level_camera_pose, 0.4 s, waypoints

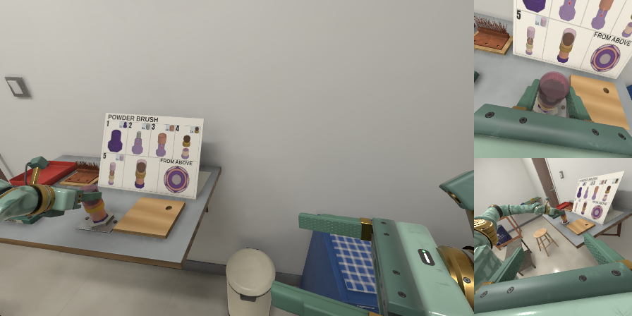R 71 202 152, -88 21 43, 46 14 88, 110. L -440 377 474, 14 56 82, 99 1 -17, 48. Base. Camera 1343, 0 47 88, 100 0 0
R518550288412521543546514588110 L390594368514556582599501483048 B500500500

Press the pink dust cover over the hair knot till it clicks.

R517550288412521543546514588110 L390595369514557581599501483038
